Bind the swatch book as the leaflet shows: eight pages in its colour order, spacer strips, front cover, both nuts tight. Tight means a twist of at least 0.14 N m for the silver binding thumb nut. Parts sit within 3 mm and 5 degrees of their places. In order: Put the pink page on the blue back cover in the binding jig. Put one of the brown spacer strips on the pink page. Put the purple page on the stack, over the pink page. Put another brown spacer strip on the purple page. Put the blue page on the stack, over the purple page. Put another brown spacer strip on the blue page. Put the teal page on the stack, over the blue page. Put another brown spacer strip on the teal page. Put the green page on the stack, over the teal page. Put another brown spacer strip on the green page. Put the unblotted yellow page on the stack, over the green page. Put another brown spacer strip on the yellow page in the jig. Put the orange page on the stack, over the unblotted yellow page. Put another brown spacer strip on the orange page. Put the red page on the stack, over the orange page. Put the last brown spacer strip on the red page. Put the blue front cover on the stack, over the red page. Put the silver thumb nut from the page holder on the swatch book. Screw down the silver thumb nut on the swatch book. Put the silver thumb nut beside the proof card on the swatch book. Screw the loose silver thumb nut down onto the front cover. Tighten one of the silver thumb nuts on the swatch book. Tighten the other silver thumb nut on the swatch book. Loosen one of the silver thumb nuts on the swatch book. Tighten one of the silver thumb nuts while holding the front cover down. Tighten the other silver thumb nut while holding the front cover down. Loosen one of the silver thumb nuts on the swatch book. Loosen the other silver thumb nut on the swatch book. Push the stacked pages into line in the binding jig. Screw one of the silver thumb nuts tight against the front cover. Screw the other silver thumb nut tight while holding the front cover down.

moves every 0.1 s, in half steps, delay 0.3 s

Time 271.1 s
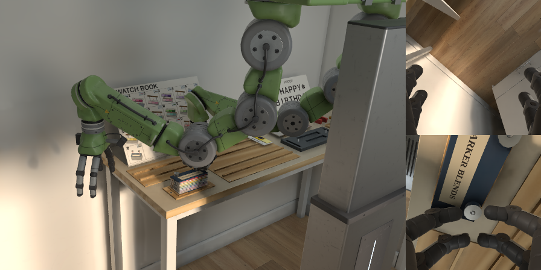C523 R500665569504600506412500548024t518480631i518521631m482513630r482487630e573609550 L428642500500600500485500401126t518572647i518428647m482429647r482571647e500607489

R493494501500440500500
R491498500500420500500
R488498498500406500500
R487498495500400500500
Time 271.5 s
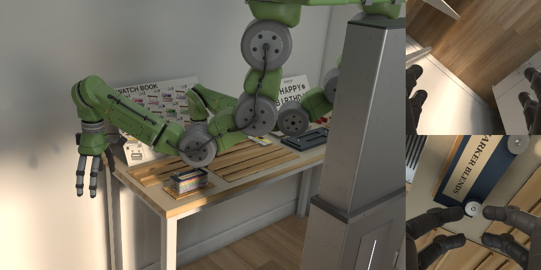C523 R499663569502600507404500529019t518482631i518518631m482517631r482483630e573609550 L428642500500600500485500401126t518572647i518428647m482429647r482571647e500607489

R488498493500398500500
R490500493500398500500
R492500489500400500500
R495498488500400500500
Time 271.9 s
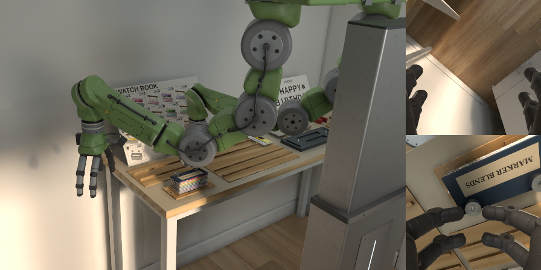C523 R496663569498600507407500464019t518483631i518518631m482517631r482483630e573608550 L428642500500600500485500401126t518572647i518428647m482429647r482571647e500607489

R497498485500398500500
R499498484499398502500
R501498485499398502500
R506498485500398500500
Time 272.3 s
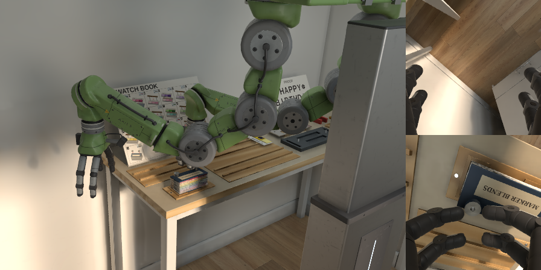C523 R494663567494600503458501409019t518483631i518518631m482517631r482483630e573607550 L428642500500600500485500401126t518572647i518428647m482429647r482571647e500607489

R508498484500398500500
R512500486500398500500
R513498489500400500500
R516498490500400500500
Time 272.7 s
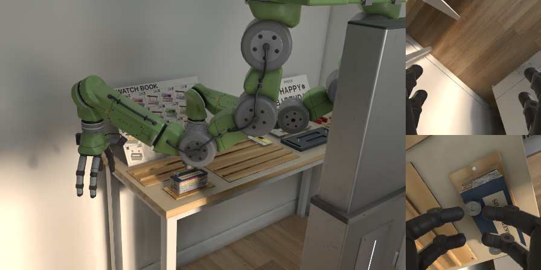C523 R493663563493600498533500406019t518483631i518518631m482517631r482483630e573606550 L428642500500600500485500401126t518572647i518428647m482429647r482571647e500607489

R517498493500398500500
R517498498500398500500
R519498499500398500500
R518500500500398500500
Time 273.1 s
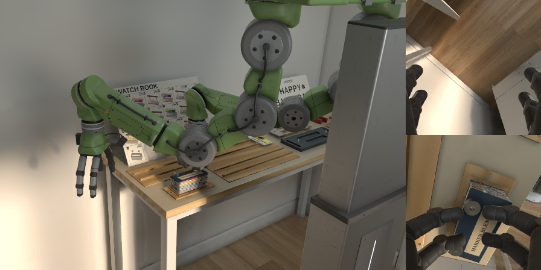C523 R496663561497600494589500455019t518483631i518518631m482517631r482483630e574605549 L428642500500600500485500401126t518572647i518428647m482429647r482571647e500607489

R516500504500398500500
R516498508500398500500
R515498510500400500500
R512504511500400500500
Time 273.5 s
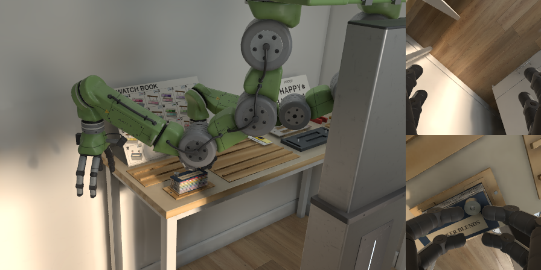C523 R499663560502600493595500530019t518483631i518518631m482517631r482483630e574603549 L428642500500600500485500401126t518572647i518428647m482429647r482571647e500607489

R511510513500400500500
R507508513500410500500
R503506511500426500500t501503500i500498500m500498500r500502501
R503502508500444500500t501506500i500495500m500495500r500505501
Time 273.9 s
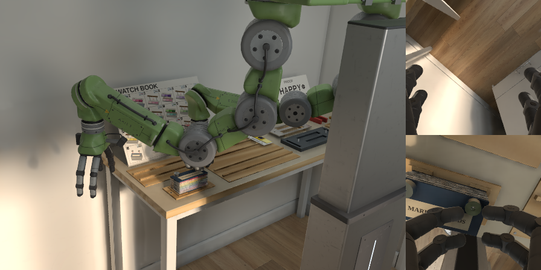C523 R502664563506600497548500588019t518483631i518518631m482517631r482483630e574601549 L428642500500600500485500401126t518572647i518428647m482429647r482571647e500607489

R502500505500460500500i500495500m500495500r500505500
R503500504500478500500t500499500i500500499m500495500r500505500
Rm500495500r500506500e500476500
Rm500495500e500476500
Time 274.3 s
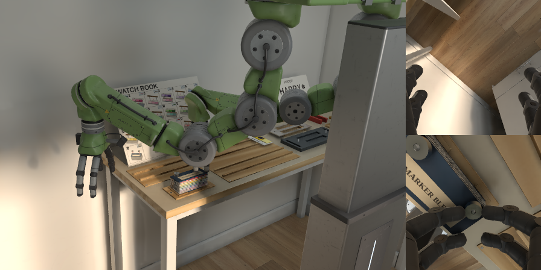C523 R503665565507600500493500600016t519485631i518517631m482516631r482484631e574599549 L428642500500600500485500401126t518572647i518428647m482429647r482571647e500607489

R503498499m500495500r500505500
Rm500495499r500505499
Rt500504498i500496499m500497498r500504498
R502498496502512501500t500508496i500491496m500493495r500508495
